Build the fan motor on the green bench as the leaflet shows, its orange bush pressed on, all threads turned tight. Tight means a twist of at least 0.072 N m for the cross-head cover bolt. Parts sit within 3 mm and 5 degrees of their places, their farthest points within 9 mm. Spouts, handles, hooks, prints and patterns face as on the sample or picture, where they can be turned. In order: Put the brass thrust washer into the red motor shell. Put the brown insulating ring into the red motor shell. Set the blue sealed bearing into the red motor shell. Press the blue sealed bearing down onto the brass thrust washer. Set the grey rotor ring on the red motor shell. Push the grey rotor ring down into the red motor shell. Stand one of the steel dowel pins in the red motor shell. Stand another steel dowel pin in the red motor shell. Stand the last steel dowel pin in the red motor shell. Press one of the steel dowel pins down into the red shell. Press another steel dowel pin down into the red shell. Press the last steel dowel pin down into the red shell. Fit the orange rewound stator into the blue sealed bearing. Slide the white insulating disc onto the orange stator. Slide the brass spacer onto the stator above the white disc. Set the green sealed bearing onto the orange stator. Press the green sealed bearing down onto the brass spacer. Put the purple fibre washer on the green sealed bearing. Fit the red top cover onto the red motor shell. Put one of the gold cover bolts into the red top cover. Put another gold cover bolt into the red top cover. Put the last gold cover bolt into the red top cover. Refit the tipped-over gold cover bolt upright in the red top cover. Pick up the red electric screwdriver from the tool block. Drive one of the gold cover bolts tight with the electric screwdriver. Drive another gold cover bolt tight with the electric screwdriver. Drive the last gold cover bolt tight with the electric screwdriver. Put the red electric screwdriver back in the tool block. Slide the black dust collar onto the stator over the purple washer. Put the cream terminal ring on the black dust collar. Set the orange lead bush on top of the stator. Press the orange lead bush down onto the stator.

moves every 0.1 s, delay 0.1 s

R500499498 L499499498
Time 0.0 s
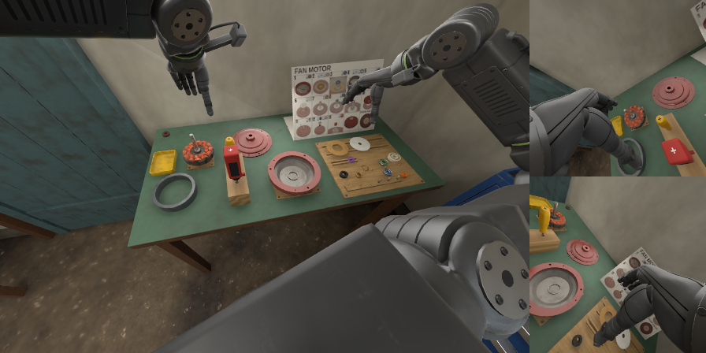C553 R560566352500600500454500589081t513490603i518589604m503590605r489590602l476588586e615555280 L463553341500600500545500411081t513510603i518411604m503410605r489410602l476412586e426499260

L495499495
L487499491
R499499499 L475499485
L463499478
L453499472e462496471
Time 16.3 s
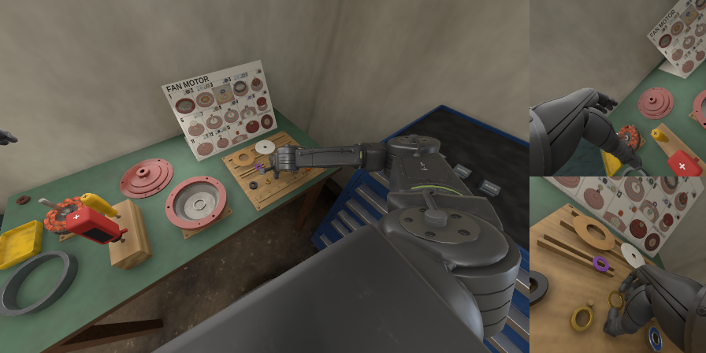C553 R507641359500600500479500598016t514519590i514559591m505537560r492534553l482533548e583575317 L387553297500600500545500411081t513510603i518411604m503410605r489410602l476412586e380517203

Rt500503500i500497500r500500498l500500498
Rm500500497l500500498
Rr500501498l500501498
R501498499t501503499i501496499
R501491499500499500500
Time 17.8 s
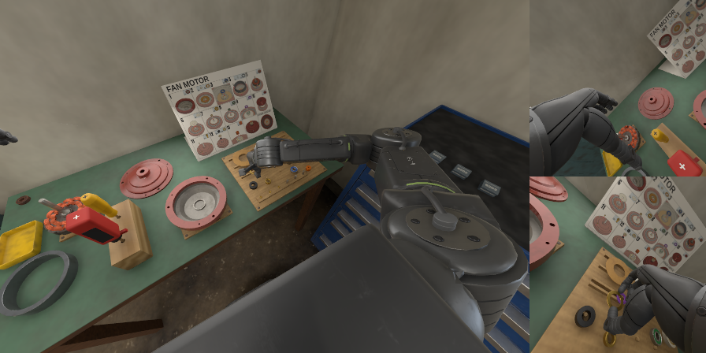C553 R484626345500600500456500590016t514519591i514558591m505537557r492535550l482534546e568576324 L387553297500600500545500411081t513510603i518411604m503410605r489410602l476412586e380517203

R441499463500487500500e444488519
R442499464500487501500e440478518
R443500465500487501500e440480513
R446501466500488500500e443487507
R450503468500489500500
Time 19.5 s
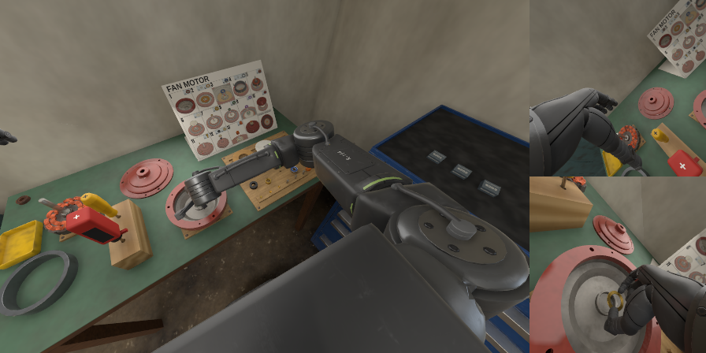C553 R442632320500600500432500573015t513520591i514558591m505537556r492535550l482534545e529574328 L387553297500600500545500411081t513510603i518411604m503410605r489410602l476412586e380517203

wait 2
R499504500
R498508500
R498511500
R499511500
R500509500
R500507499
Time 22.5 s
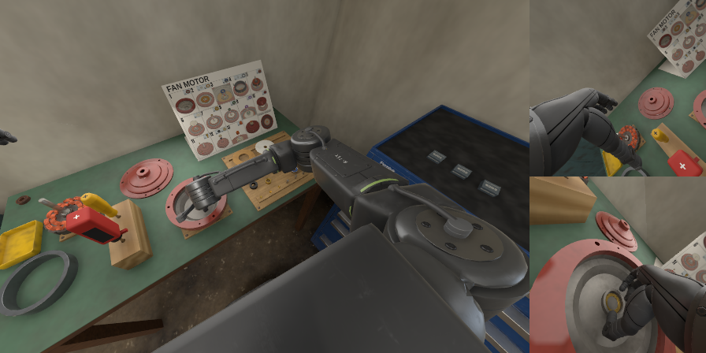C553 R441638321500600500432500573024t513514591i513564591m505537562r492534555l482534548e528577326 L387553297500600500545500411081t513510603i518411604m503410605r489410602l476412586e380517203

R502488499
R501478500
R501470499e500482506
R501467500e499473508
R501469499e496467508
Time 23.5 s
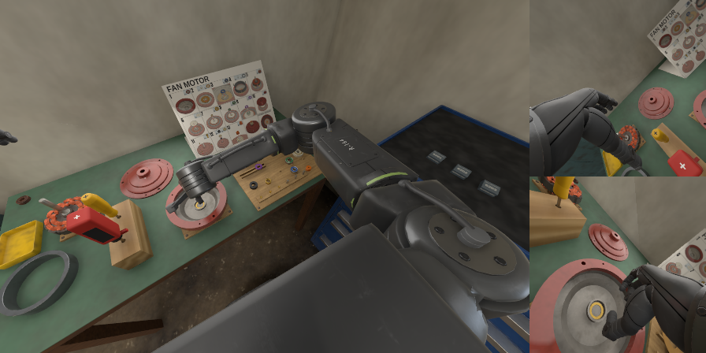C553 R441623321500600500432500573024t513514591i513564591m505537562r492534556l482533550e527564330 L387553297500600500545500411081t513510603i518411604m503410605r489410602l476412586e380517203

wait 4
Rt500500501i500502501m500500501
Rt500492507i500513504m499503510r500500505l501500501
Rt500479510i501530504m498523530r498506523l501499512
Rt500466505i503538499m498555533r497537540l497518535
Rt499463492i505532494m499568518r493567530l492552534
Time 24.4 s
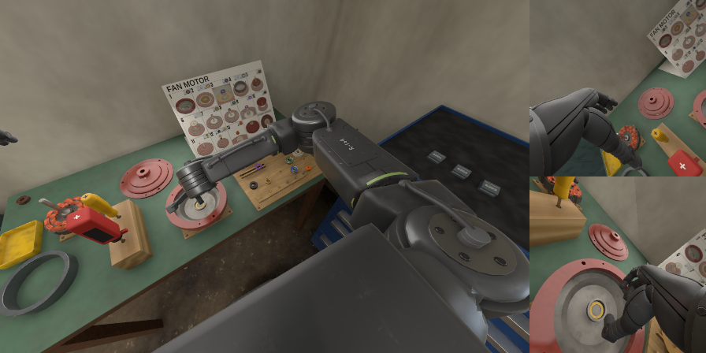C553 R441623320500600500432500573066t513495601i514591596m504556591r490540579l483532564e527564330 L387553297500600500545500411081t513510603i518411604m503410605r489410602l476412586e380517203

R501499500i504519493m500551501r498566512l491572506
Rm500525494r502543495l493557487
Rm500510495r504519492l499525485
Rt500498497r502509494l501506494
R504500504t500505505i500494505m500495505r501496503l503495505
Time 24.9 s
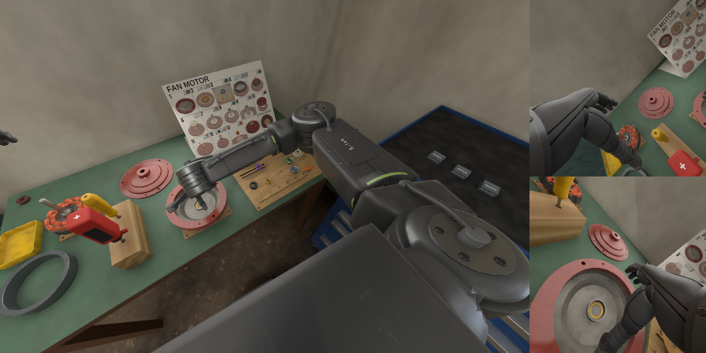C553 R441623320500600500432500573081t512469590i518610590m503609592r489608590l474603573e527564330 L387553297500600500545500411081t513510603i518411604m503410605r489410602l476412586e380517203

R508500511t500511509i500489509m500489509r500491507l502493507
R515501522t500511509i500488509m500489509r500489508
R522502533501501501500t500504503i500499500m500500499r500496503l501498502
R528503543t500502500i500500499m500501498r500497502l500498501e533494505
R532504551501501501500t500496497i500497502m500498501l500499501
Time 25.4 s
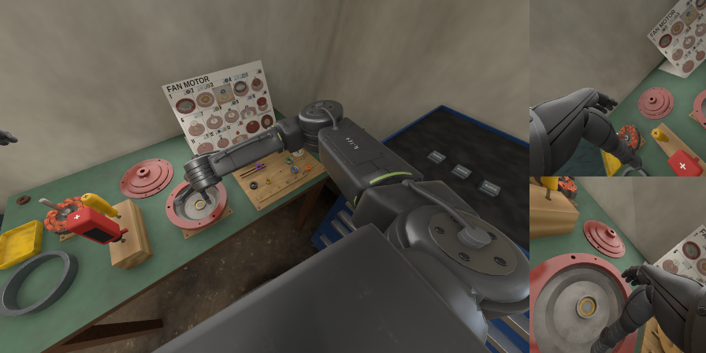C553 R446624328500600501432499573081t513479598i518601597m503601598r489600596l476597579e536563331 L387553297500600500545500411081t513510603i518411604m503410605r489410602l476412586e380517203

R535504555501501501500t500501500i500497503l500499501
R536504557501501501500t500502502i500496503
R537504558501501501500t500503502i500499500m500500499
R537505558501502501500t500506503i500497501m500499500e531496498
R536505556502502501500t500501500i500499500m500501500e525495498
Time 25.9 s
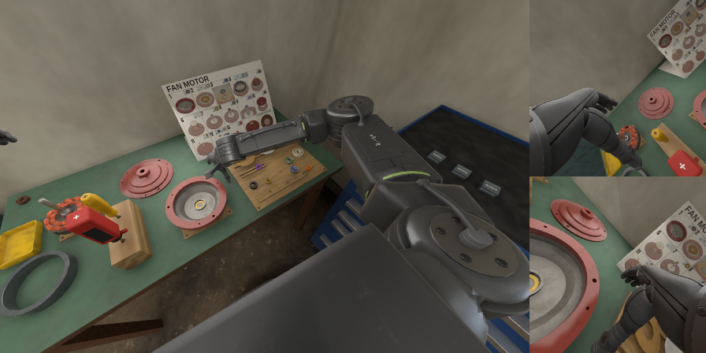C553 R460626351499600502433498574081t512481599i518597599m503599600r489598597l476595580e551561332 L387553297500600500545500411081t513510603i518411604m503410605r489410602l476412586e380517202

R534505554t500502500i500498501m500499501e519495498
R530506548502501501500t500502501i500498501m500498501e514498498
R526507542e510500498
R520509532t500498500i500502499m500501500e504502499
R515511522i500502499m500501500
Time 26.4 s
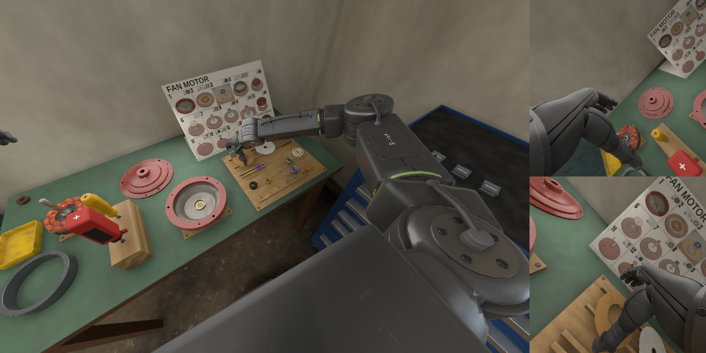C553 R473629373497600503434496575081t512484600i518595600m503597601r489598597l476595580e556560331 L387553297500600500545500411081t513510603i518411604m503410605r489410602l476412586e380517202

R510509513
R506506506
hold
hold
hold
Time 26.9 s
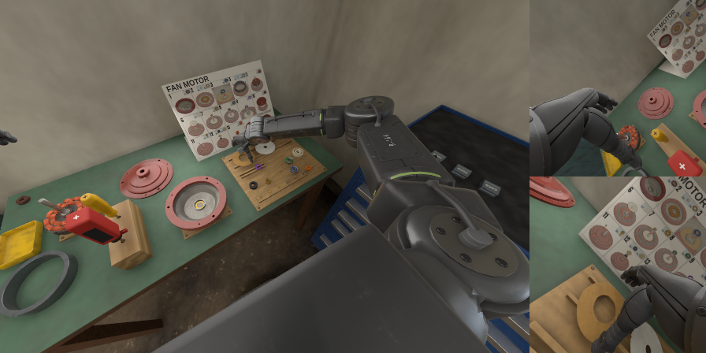C553 R475632377497600504434495575081t512481599i518597599m503598601r489598597l476595580e557561331 L387553297500600500545500411081t513510603i518411604m503410605r489410602l476412586e380517202

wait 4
R499504498500500501500
R498509498
R498513497
R499513498
R500511498
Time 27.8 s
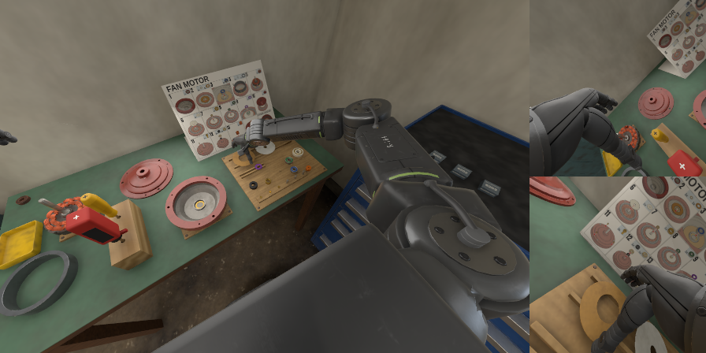C553 R474635376497600504434495575081t512481599i518597599m503598601r489598597l476595580e556564330 L387553297500600500545500411081t513510603i518411604m503410605r489410602l476412586e380517202

R500508499
R500505499
hold
hold
hold
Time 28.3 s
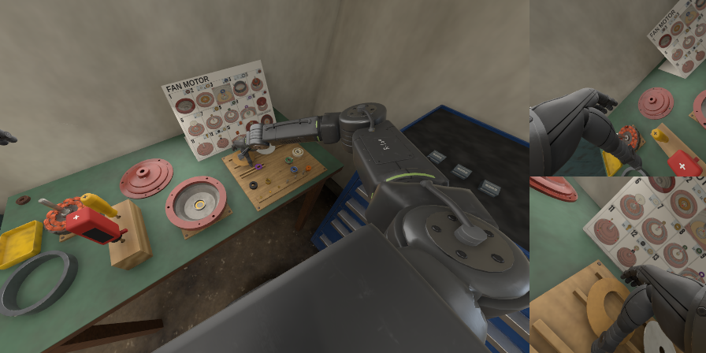C553 R474638376496600504434495575081t512481599i518597599m503598601r489598597l476595580e555565330 L387553297500600500545500411081t513510603i518411604m503410605r489410602l476412586e380517202

hold
Ri501498501m500496501
Ri501495502m500495501
hold
Ri500495502m500495501
Ri500495502m500495501
Rm500495501
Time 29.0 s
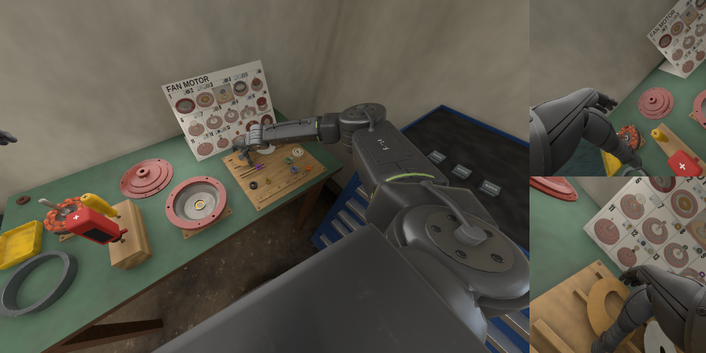C553 R474638376496600504434495575081t512481599i518590602m503591602r489598597l476595580e555565330 L387553297500600500545500411081t513510603i518411604m503410605r489410602l476412586e380517202

Ri500495502m500495501
Ri500495501m500496501
Ri500495501m500496501
Ri500495501m499495501
Ri499495501
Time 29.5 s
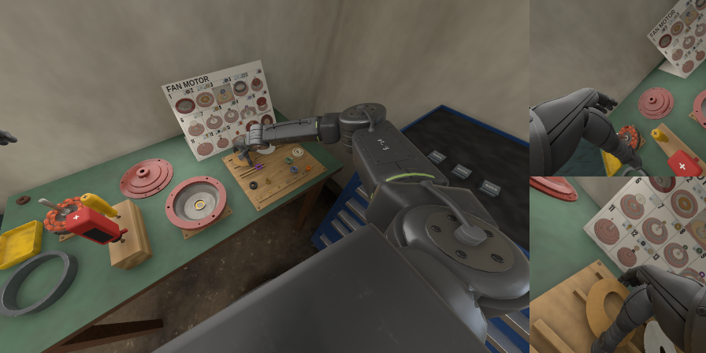C553 R474638376496600504434495575081t513481599i519585603m503586603r489598597l476595580e555565330 L387553297500600500545500411081t513510603i518411604m503410605r489410602l476412586e380517202

hold
hold
R501490499t500502501m500498500
R501480498
R498467495
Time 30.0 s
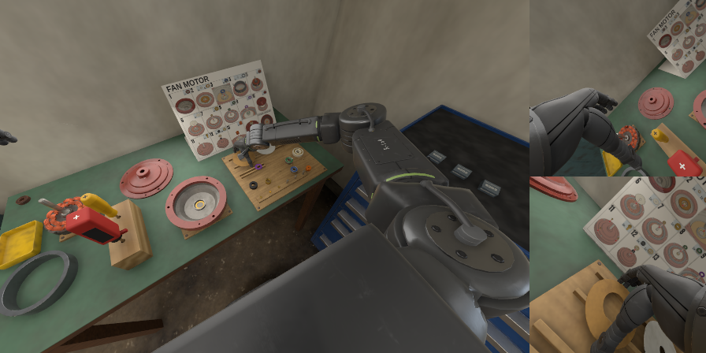C553 R474637376497600504434495575081t513480599i518584604m503584604r489598597l476595580e556564330 L387553297500600500545500411081t513510603i518411604m503410605r489410602l476412586e380517202

R493460488e505480502
R484464473e498482503
R474474458500499500500
R467485447
R465492442
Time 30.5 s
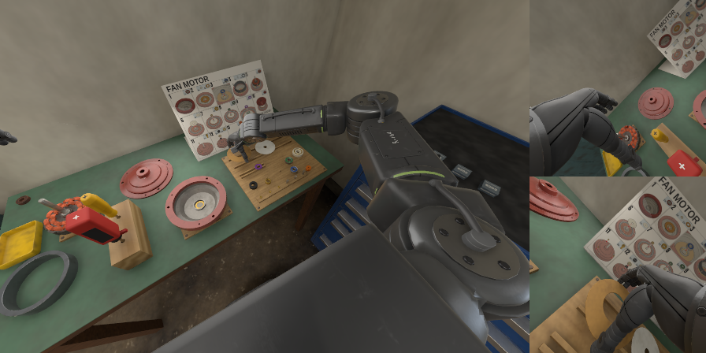C553 R468624367496600504434495575081t513480599i518584604m503584604r489598597l476595580e555558331 L387553297500600500545500411081t513510603i518411604m503410605r489410602l476412586e380517202

R464496440500499500500
R464497440e468506502
R464497440500498500500e463505501
R464498441e461505500
R466499443e458509497
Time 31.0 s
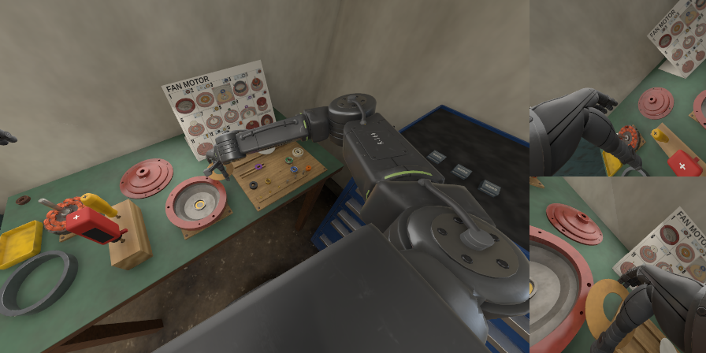C553 R453622343497600504433495574081t513480599i518584604m503584604r489598597l476595580e542561332 L387553297500600500545500411081t513510603i518411604m503410605r489410602l476412586e380517202

R468501447e458510495
R473505454499499501500e464510494
R478510462
R485514474
R491515484
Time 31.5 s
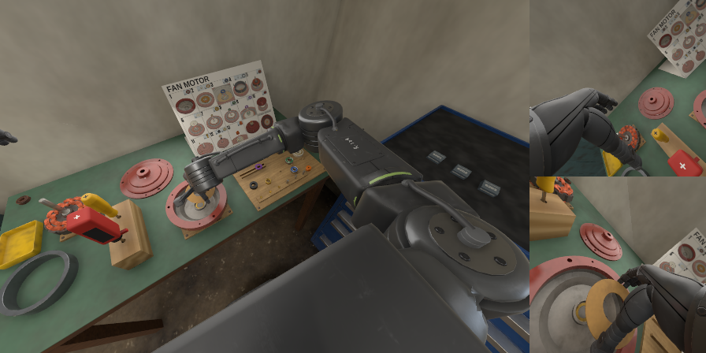C553 R441624323496600504432495573081t513480599i518584604m503584604r489598597l476595580e528565330 L387553297500600500545500411081t513510603i518411604m503410605r489410602l476412586e380517203

R496511492
R499505496
hold
hold
hold
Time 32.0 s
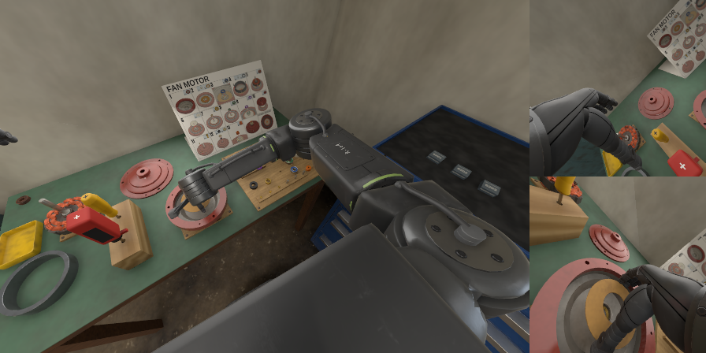C553 R439628320496600503432495573081t513480599i518584604m503584604r489598597l476595580e526568329 L387553297500600500545500411081t513510603i518411604m503410605r489410602l476412586e380517203

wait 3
R502506500500500499500
R502512500
R502516500500500498500
R502516500
R502513499
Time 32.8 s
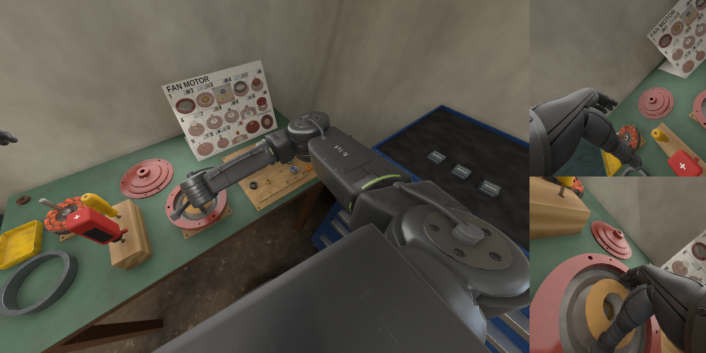C553 R439632321498600503432496573081t513480599i518584604m503584604r489598597l476595580e526570328 L387553297500600500545500411081t513510603i518411604m503410605r489410602l476412586e380517203

R501510499
hold
R501502500
hold
hold
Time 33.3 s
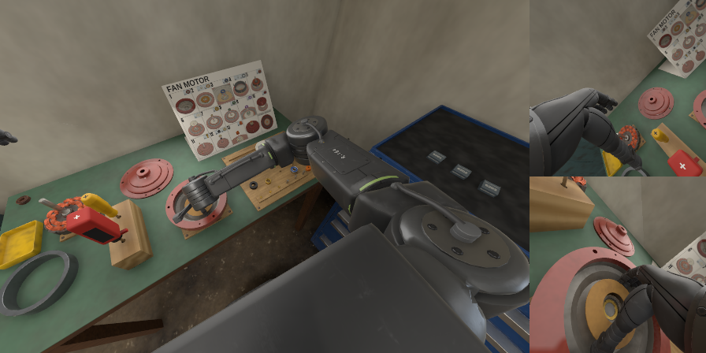C553 R439635321498600503432496573081t513480599i518584604m503584604r489598597l476595580e525572328 L387553297500600500545500411081t513510603i518411604m503410605r489410602l476412586e380517203

Ri500498501
Rt500501500i500499500m500499500
Rt500499500i500501500m500501500
Rt500498499i500501500m500501500r500502499l500501499
Rt500498498i500502500m500502500r500503498l500502498
Rt499497497i500502500m500503500r500504497l500504497
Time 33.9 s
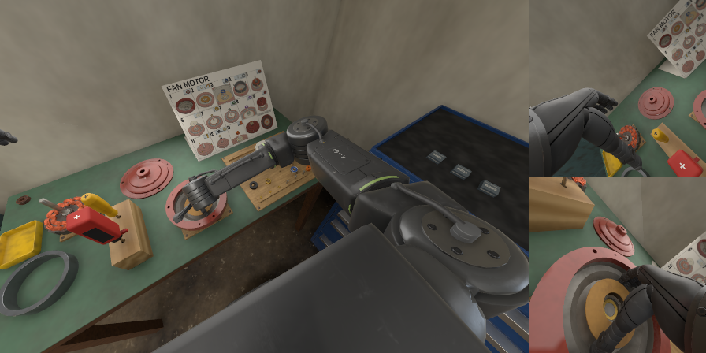C553 R439635321498600503432496573081t513479599i518585604m502586603r489599597l476595580e525572328 L387553297500600500545500411081t513510603i518411604m503410605r489410602l476412586e380517203

Rt500495496i500505500m500507500r500506496l499506495
Rt498491493i500513495m500512496r500507494l499507493
R501496500t499491492i500516492m501511496r500509493l499507492
R501489500t500488491i500517491m501511496r500510492l498507492
R501480500t500491494i501513493m501508498r500503499l500498502e501487504
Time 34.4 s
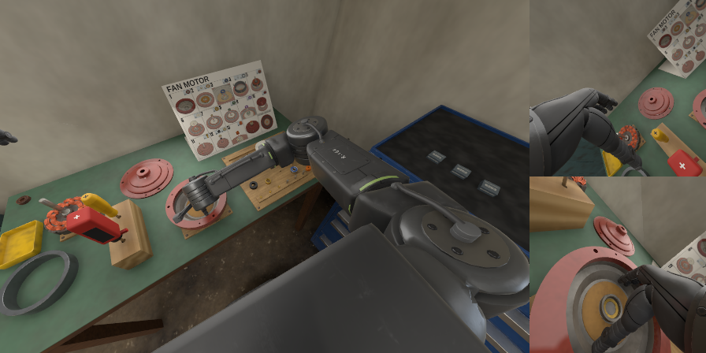C553 R439635321498600503432497573081t512478596i517591603m503594601r490605592l476601575e526571328 L387553297500600500545500411081t513510603i518411604m503410605r489410602l476412586e380517203

R501472501t501505504i501504497m500502500r500498503l501495505e500482505
R501469501t501510507i500498500m500498501r500492507e501481505
R501471500t501505505i500497500m500497501r500493505l500497503e501483504
R501479499t500501500i500497500m500497501r500494504
R501487499t500496497i500503498m500499500
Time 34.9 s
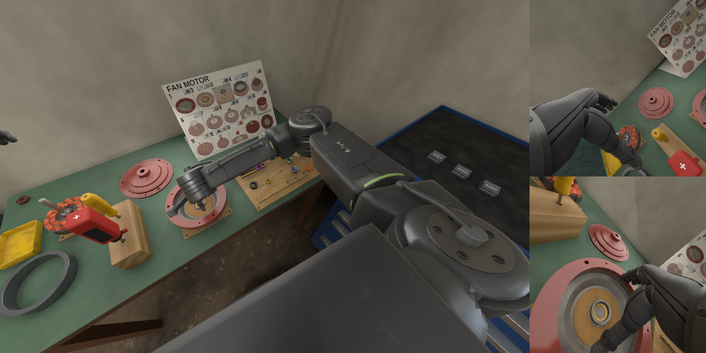C553 R439624321498600503432496573081t513479598i517594602m503597601r490600597l476596580e526564329 L387553297500600500545500411081t513510603i518411604m503410605r489410602l476412586e380517203

Rt500503501i500504497m500501500
Rt501503502i500505497
Ri500504497
Rt502501501i500504497
Rt499501500
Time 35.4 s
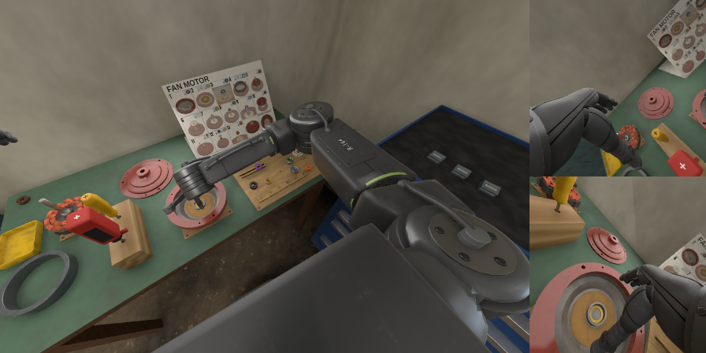C553 R439622321498600503432496573081t514481599i517594602m503598601r490598598l476596580e526564330 L387553297500600500545500411081t513510603i518411604m503410605r489410602l476412586e380517202

hold
Ri500500499
Ri501503498
Ri501504497
Ri501505497
Ri500504497
hold
Ri500500499
Ri500500499
Rt500501501i501499500m500499500r499493502l500498501
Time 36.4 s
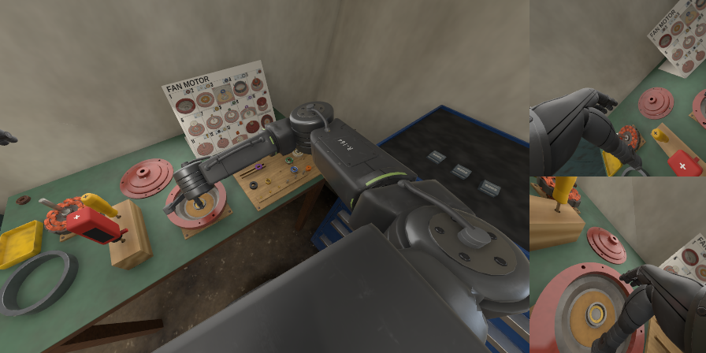C553 R439622321498600503432496573081t513482599i517593603m503598601r490598598l476596580e526564330 L387553297500600500545500411081t513510603i518411604m503410605r489410602l476412586e380517203

Rt500505503i502499500m501496502r499465501l501482509
Rt500506504i502499501m502493504r501443483l504453504
Rt500508504i502500500m502493504r502446461l506441481
Rr501470458l505456464
Rt500502501r500491476
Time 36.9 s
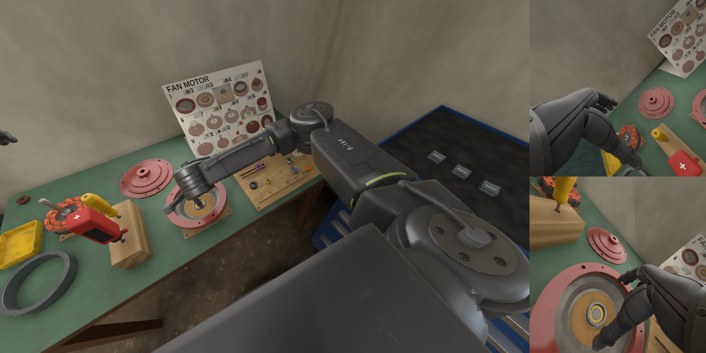C553 R439622321498600503432496573081t512489603i520589604m505591605r491534566l482534568e526564330 L387553297500600500545500411081t513510603i518411604m503410605r489410602l476412586e380517203

Rr501499490l500499484
Rl501500496
Rt500501500i500498501m500499500r501500497l501501496
R507499502500499500500t500506501i500490501m500494500
R515499506500496500500t500511501i500485501m500488500
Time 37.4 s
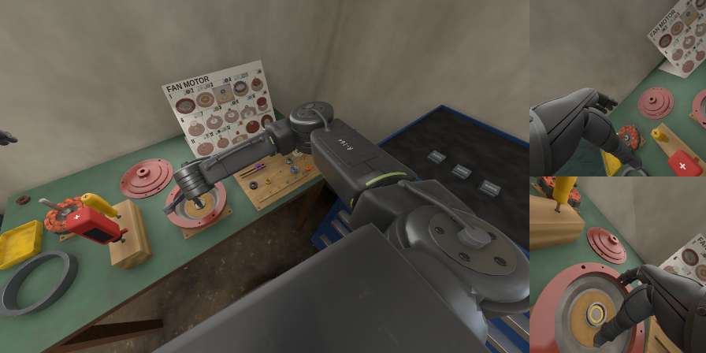C553 R440622321498600503431496573081t513491604i520587605m505588605r492534556l482533551e526564330 L387553297500600500545500411081t513510603i518411604m503410605r489410602l476412586e380517203

R527499511500493500500t500515501i500487500m500488500
R539500516500490500500t500513501i500489500m500488500
R549500521500488500500t500512500i500495500m500488500e559488506
R557500524499486500500t500506500i500495500m500490500
R561499526499485499500t500505500i500495500m500495500
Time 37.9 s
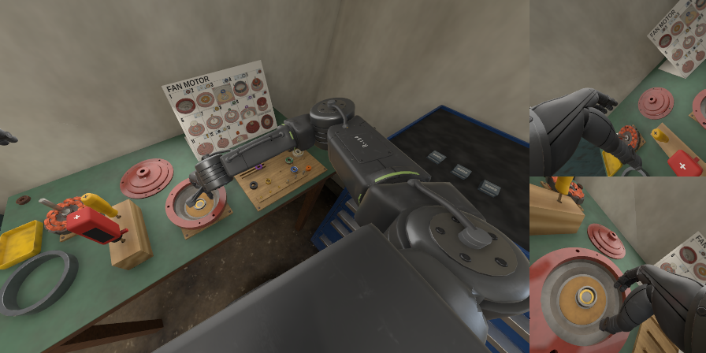C553 R453622327498600503423496564050t513508605i520570605m505571605r492534555l482533550e546561332 L387553297500600500545500411081t513510603i518411604m503410605r489410602l476412586e380517202

R563499527499485499500t500502500i500498500m500499500
R564499527499484499500t500507499i500497500m500498499r500500499l500500499
R564499527499484499500t500499500i500499500m500499500r499500500l500499500e563480482
R564499527500484499500t500504500i500496500m500496500r500500499l500500499e558479479
R563499528500484500500t500499500i500499500m500499500r500500501l500500501e551479478
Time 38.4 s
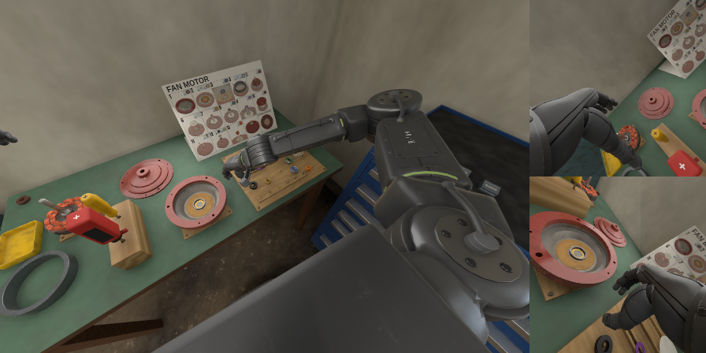C553 R478622338499600502411498545041t513513604i520566605m505567605r492533555l482533550e574554326 L387553297500600500545500411081t513510603i518411604m503410605r489410602l476412586e380517202

R563499528500484500500e546484476
R563499528499484500500i500501500m500501500
R563499528500484499500t500499500i500501500
R563500527500484499500
R560502526500484499500
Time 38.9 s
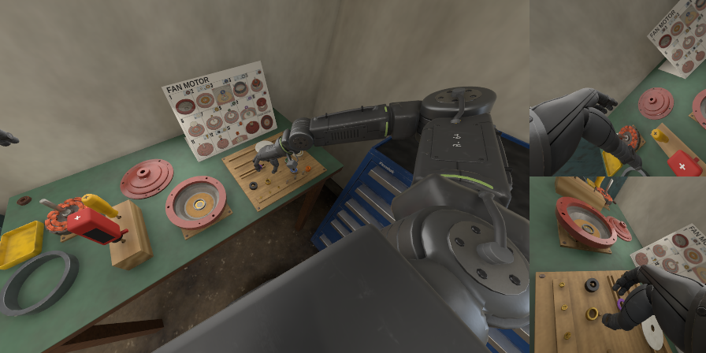C553 R504623350499600501403499524040t513513604i520566605m505566605r492533556l482533550e591550316 L387554297500600500545500411081t513510603i518411604m503410605r489410602l476412586e379517203

R556505524500485500500
R548510520500487500500
R539516516500489500500
R527520511500492500500
R516520506
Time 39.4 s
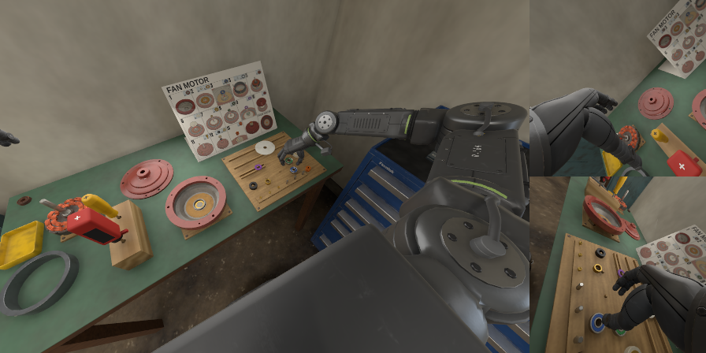C553 R526628359499600500400499505041t513513604i520566605m505566605r492533556l482533550e595554311 L387554297500600500545500411081t513510603i518411604m503410605r489410602l476412586e379517203

R508516502
hold
hold
hold
hold
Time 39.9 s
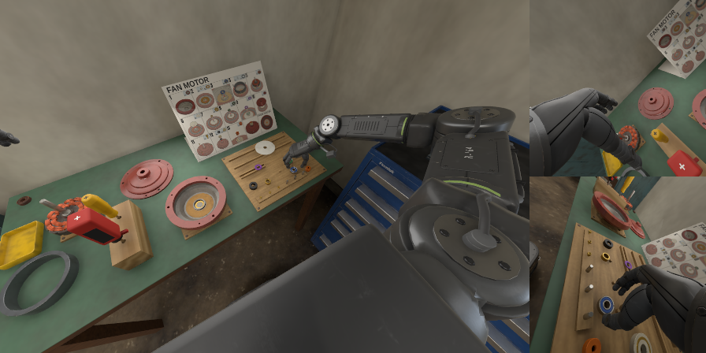C553 R528632360499600500400499503041t513513604i520566605m505566605r492533556l482533550e595555312 L387554297500600500545500411081t513510603i518411604m503410605r489410602l476412586e379517202

hold
hold
R499499499
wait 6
R500504499
R499509500
R499513500
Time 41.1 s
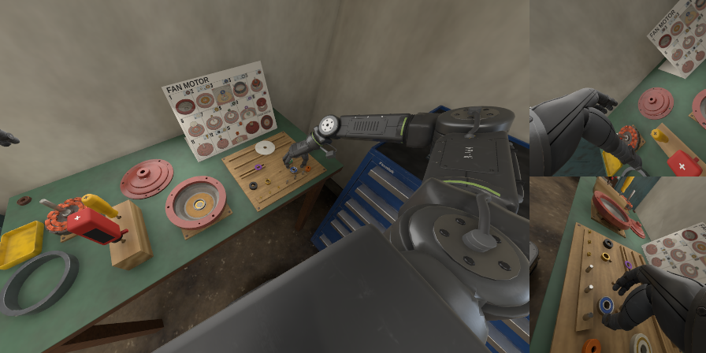C553 R528634360500600500400499503041t513513604i520566605m505566605r492533556l482533550e594556312 L387554297500600500545500411081t513510603i518411604m503410605r489410602l476412586e379517203

R499513500
R499511499
R500508499
hold
R500502499
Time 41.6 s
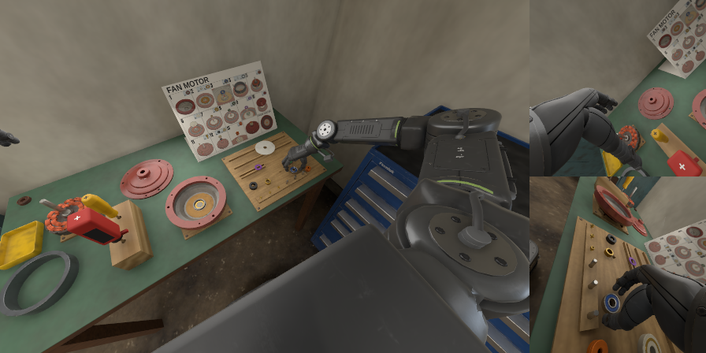C553 R528638360500600500400500503041t513513604i520566605m505566605r492533556l482533550e593557314 L387554297500600500545500411081t513510603i518411604m503410605r489410602l476412586e379517202

hold
hold
hold
Rt500503500i500497500m500497500
Rt500509500i500492500m500492500
Rt500503500i500499500m500499500
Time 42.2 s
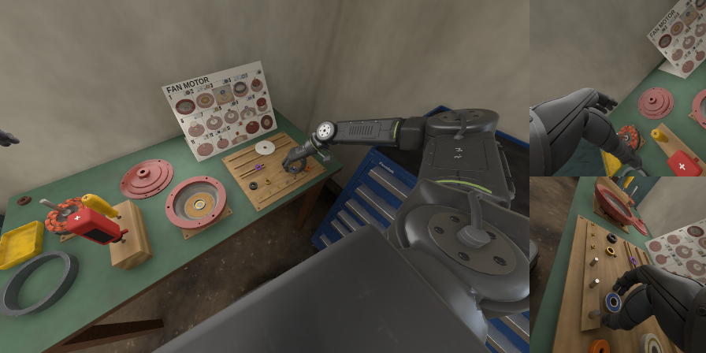C553 R528638360500600500400500503035t513515604i520563605m505563605r492533556l482533550e593558314 L387554297500600500545500411081t513510603i518411604m503410605r489410602l476412586e379517202

Rt500508499i500497499m500497499r500501498l500500498
Rt500502500i500496500m500496500r500501500l500500499
Rt500504500i500495500m500495500
Rt500499500i500501500m500501500r500500501l500500501
Rt501505499i499500500m500501500r500500499
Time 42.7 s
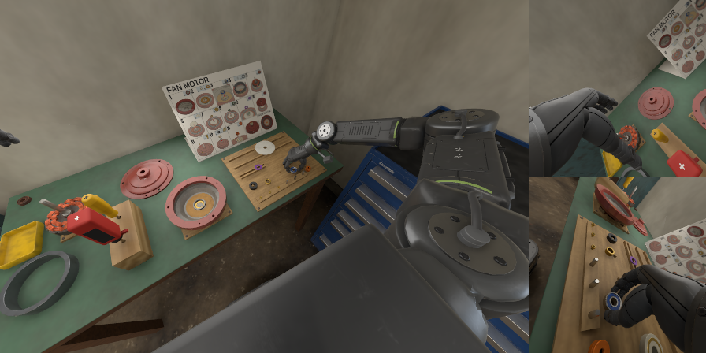C553 R528638360500600500400500503029t512518605i520560605m505559605r492534556l482533550e593558314 L387554297500600500545500411081t513510603i518411604m503410605r489410602l476412586e379517203

Rt501511498i499498499m500498499r500500497l500500498
Rt501512497i499495499m500495498l501500498
Rt501510498i500494499
Rt501510498i500493499m500493499r500500498l501501498
Rm500494499r500500498
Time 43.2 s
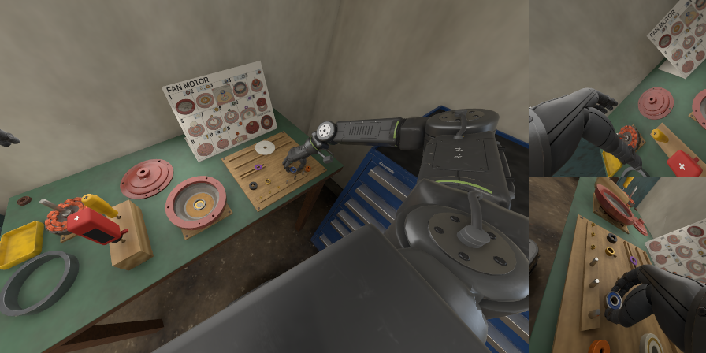C553 R528638360500600500400500503027t513521604i520560605m505560605r492534553l483533548e593558314 L387554297500600500545500411081t513510603i518411604m503410605r489410602l476412586e379517202

Rt500510498r500500498l500500498
Rr500500498l500500498
hold
Rt501511497r500500498l500500498
R501494499
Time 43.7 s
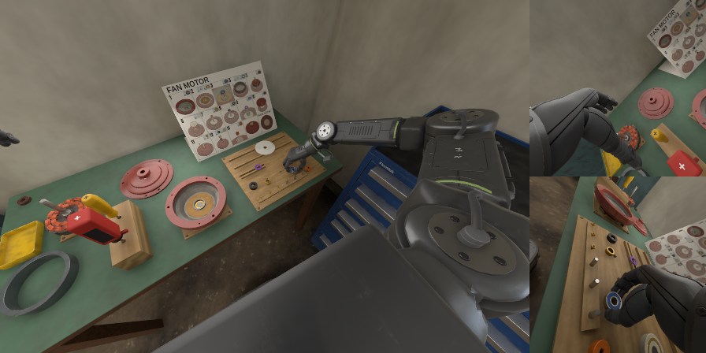C553 R528638360500600500400500503026t512521604i520559605m505559605r492534549l482534544e593558314 L387554297500600500545500411081t513510603i518411604m503410605r489410602l476412586e379517202

R501486499
R498475498r499501498l500501499
R494464496500501499500
R482463490e503486499
R466470483500502500500e496486506
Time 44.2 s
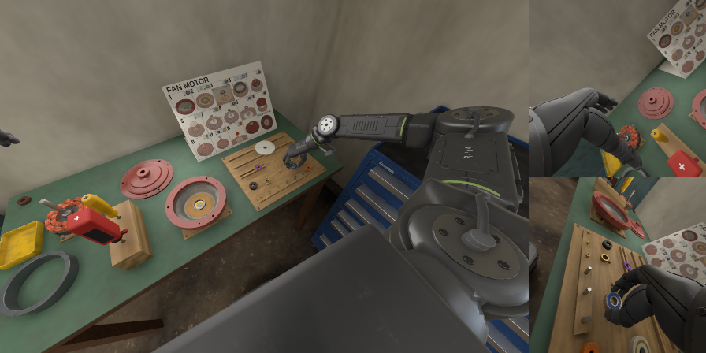C553 R524627359500600500400500504026t512521604i520559605m505559605r491535547l482534543e595554312 L387554297500600500545500411081t513510603i518411604m503410605r489410602l476412586e379517203

R451481477e486490513
R443490473500502500500e479493518
R440495472e472493522
R439497471500502500500e467492524
R439498470e462491525
